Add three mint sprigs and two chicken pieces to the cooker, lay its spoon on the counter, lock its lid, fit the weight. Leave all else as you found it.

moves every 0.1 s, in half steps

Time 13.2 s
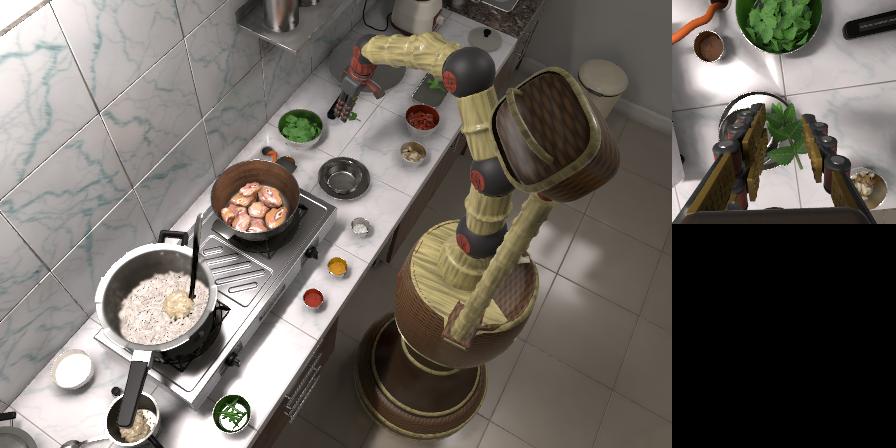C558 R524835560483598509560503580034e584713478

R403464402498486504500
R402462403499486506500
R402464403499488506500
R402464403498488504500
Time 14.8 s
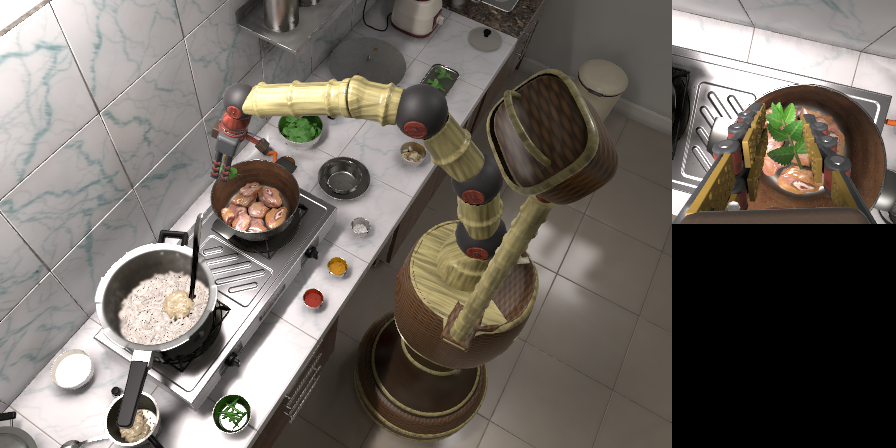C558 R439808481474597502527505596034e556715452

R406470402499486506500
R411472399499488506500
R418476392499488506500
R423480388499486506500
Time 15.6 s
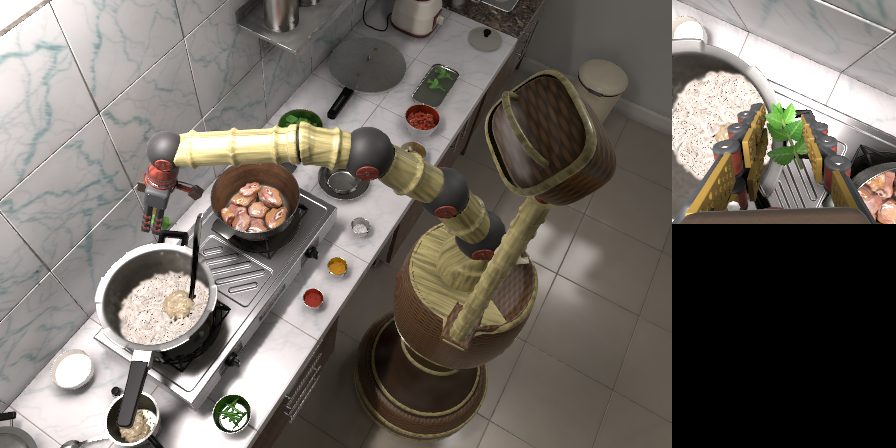C558 R404801434470595497507505600034e530731436

R457510371499486506500
R464516371501486504500
R472520370500488503500
R480524375498488504500
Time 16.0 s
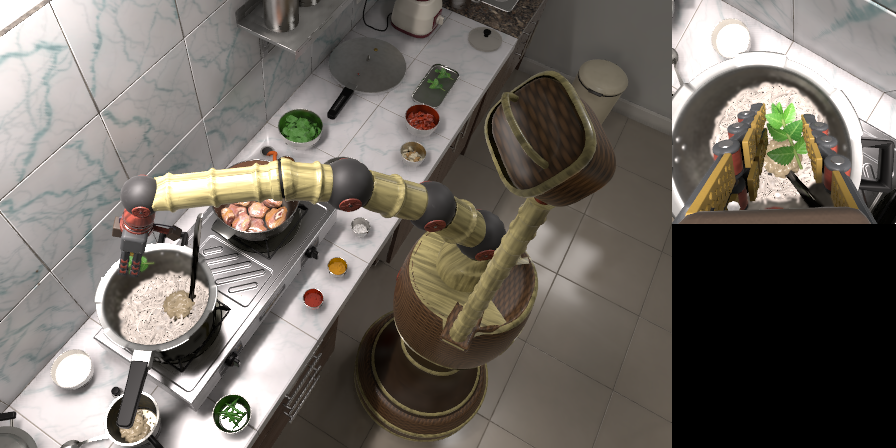C558 R394805407469595495497504600034e521743424

R489522398498490504500
R497516426498492504500
R503506463
hold
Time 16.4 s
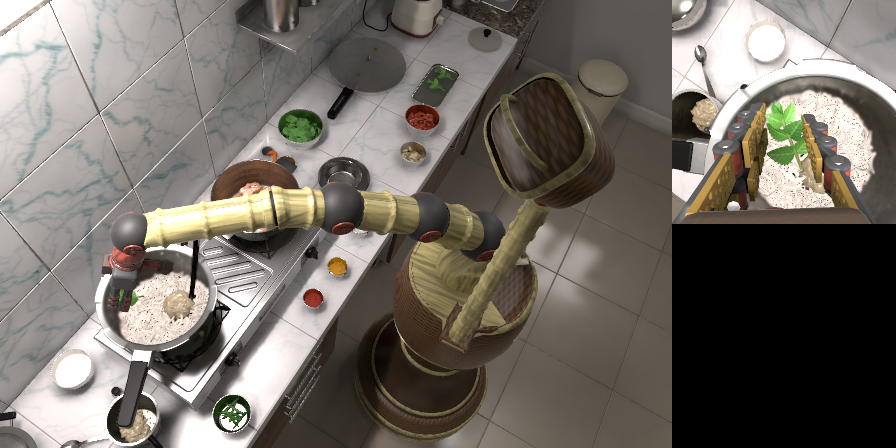C558 R392810390468594493492505600034e518749417

R505496504
hold
hold
hold
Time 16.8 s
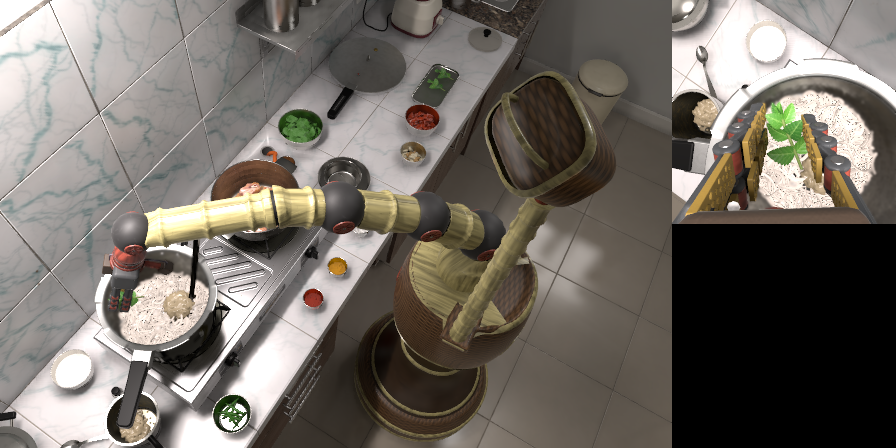C558 R392810390467594492492505600034e518749417

hold
hold
R507524503
R506556501
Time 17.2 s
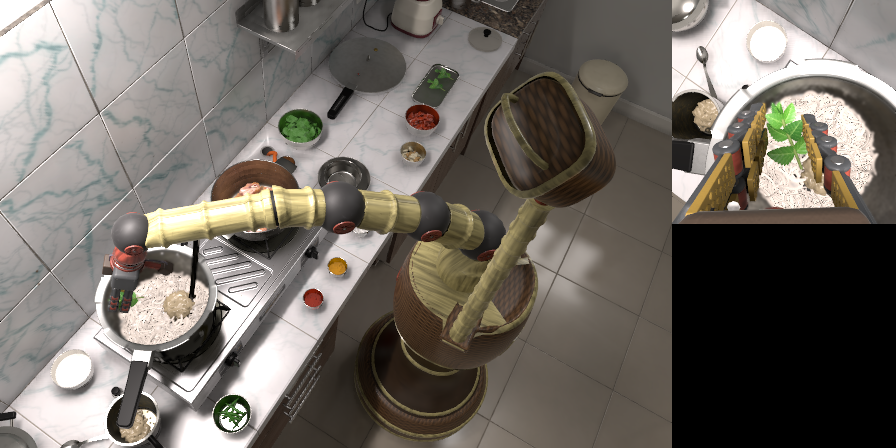C558 R392811390467594492492505599034e518748417

R507582500
R506586498
R507590500
R507586500
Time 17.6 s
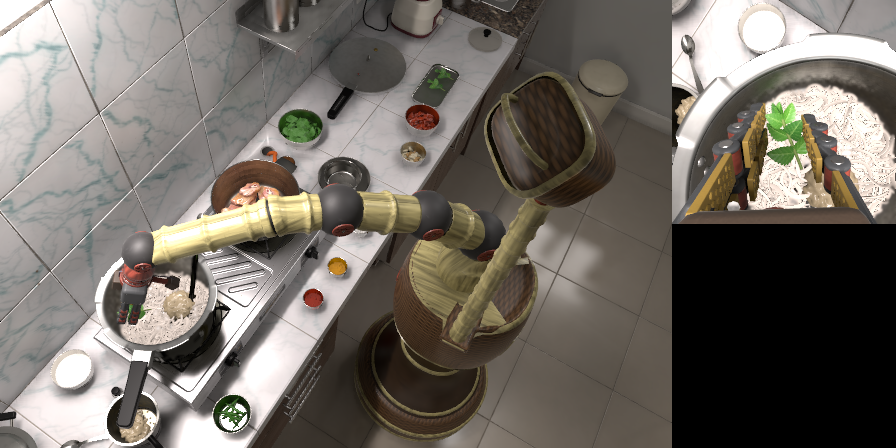C558 R392830389468594492492505600034e518751416

R507574500
R507560500
R506546501
R504538502501500502514
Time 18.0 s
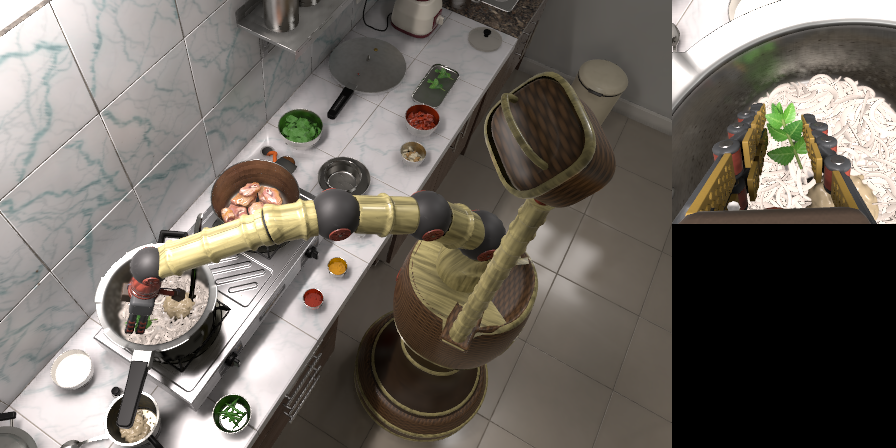C558 R392843389467594492492505600034e516755416

R504520502
hold
hold
hold
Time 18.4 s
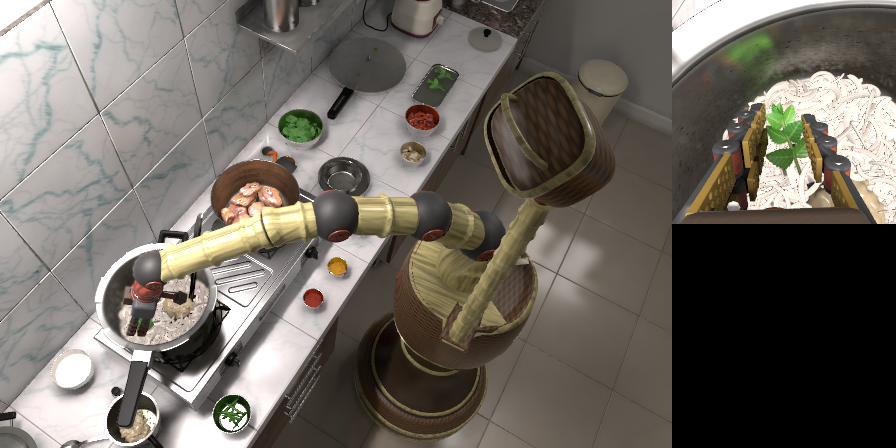C558 R393848389467594493492505600035e516755416

hold
hold
hold
R504490502
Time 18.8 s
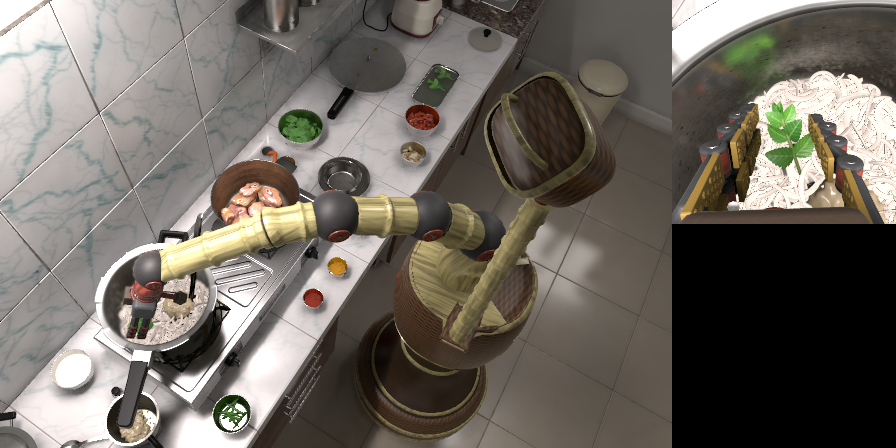C558 R393848389467594493492505600048e516756416

R506464501
R506434501
R503408500
R504398502
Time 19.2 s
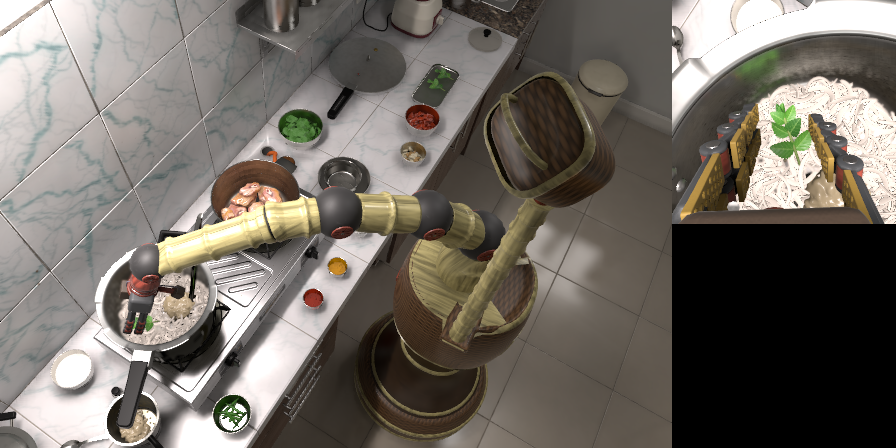C558 R393837389467594493492505600048e518752416

R504396502
R503398500
R503414500
R503432500
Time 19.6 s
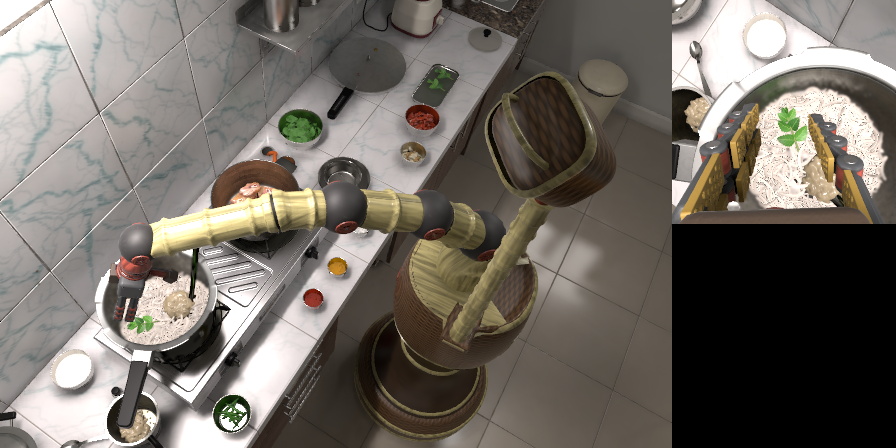C558 R392816389467594493492505600048e519748416

R506462501
R506484501
hold
hold
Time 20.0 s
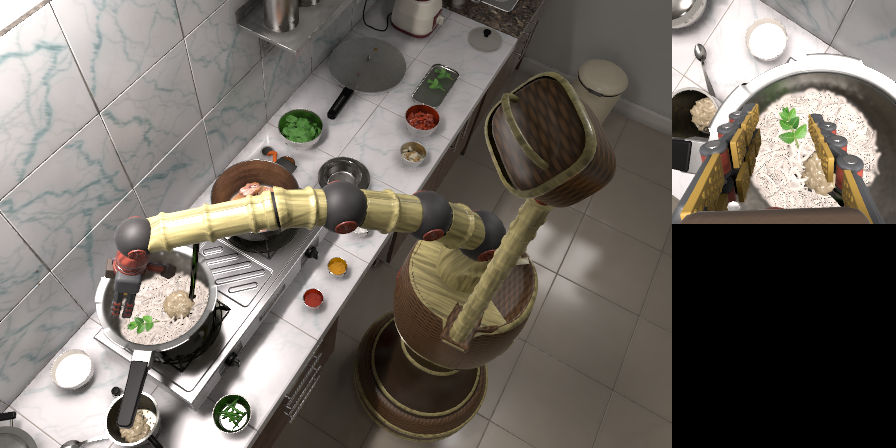C558 R393812389467594493492505600048e519748416

hold
hold
R507496503
R509496506
hold
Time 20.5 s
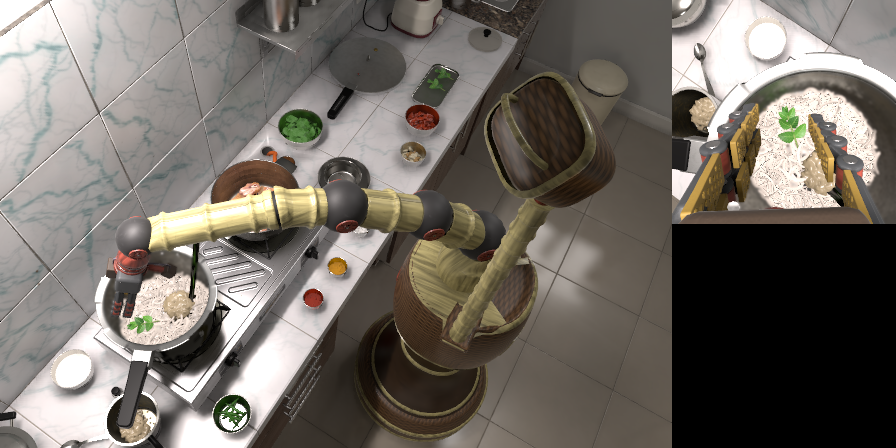C558 R393812390467594493492505600048e520747417

hold
hold
hold
R509478537499502498506
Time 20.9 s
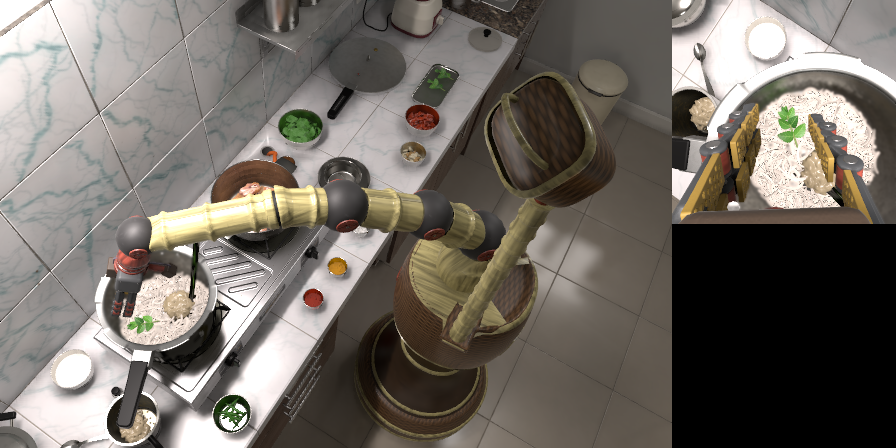C558 R393812390467594493492505600048e520747417

R516458577499504498500
R522440614500508500500
R531438630500510497500
R537442635500512497500
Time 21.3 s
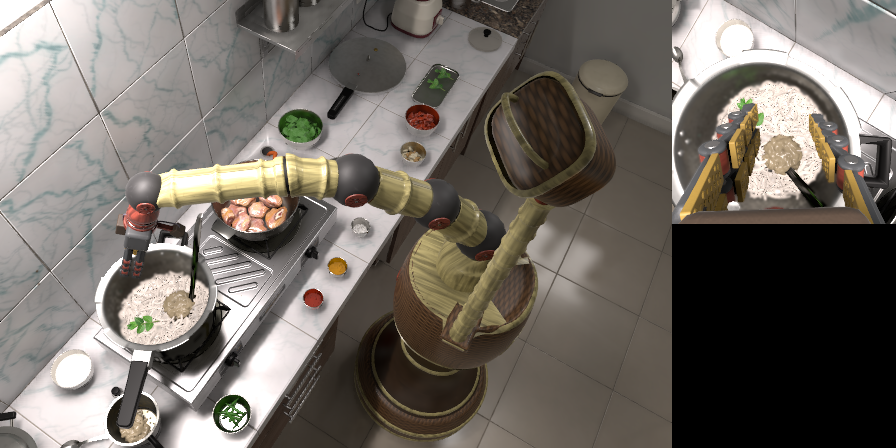C558 R397802410468594494497505600049e525738426

R542452635500512497500
R552464635500512497500
R561470634500512497500
R571480634502512496500
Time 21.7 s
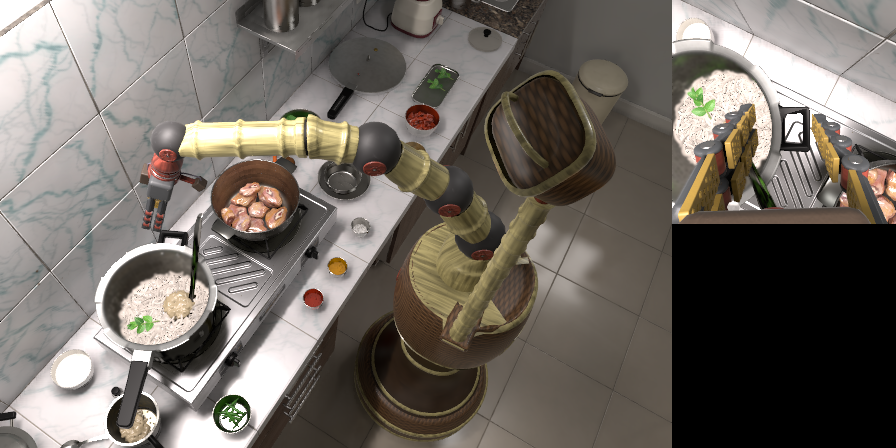C558 R409794442468595497506506600054e535727438

R576486630502512496500
R582500626500510497500
R587510622500510497500
R594520618501512494500
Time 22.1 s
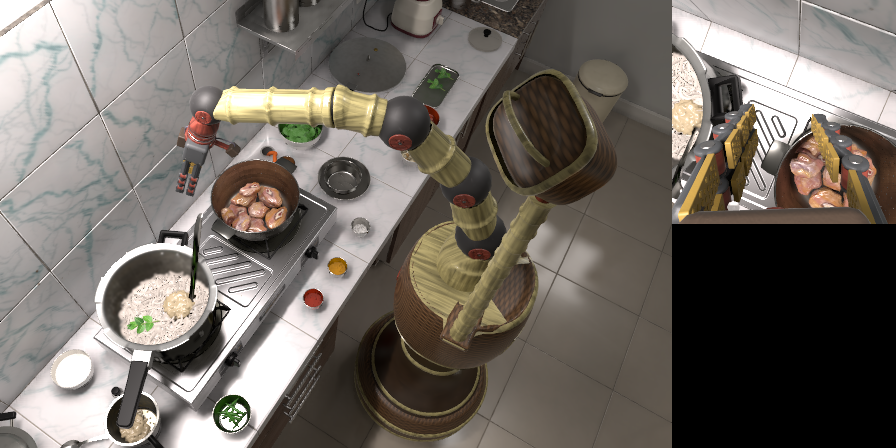C558 R427796468470595499514506599054e549717447

R597524612501512494500
R600532606502510496500
R603538603502510496500
R604540601500512497500
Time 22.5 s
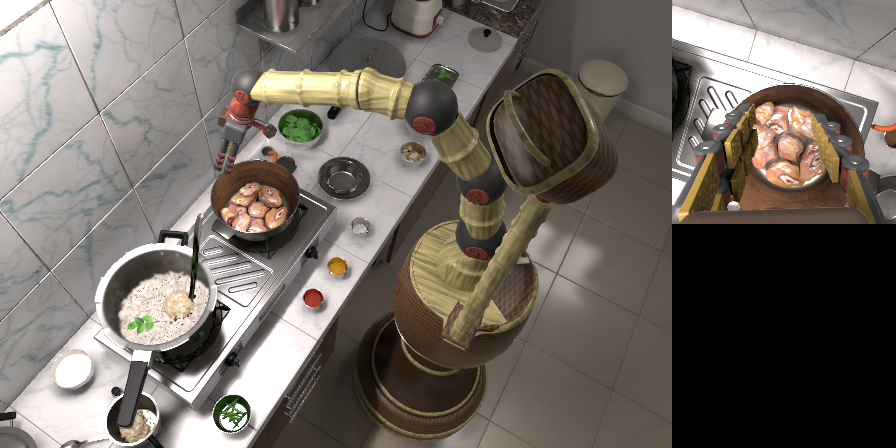C558 R445802487471596501521505598054e562712453

R605540602500512497500
R605540602502510496500
R604540601502510496500
R604540601502510496500
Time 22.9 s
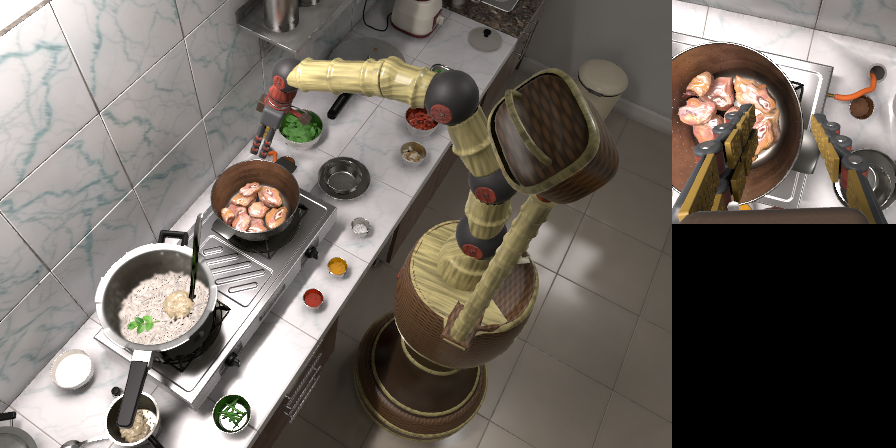C558 R470812511473596503529505596054e573709458

R605540602502510496500
R605540602499510496500
R605540602499512496500
R603540603502512496500
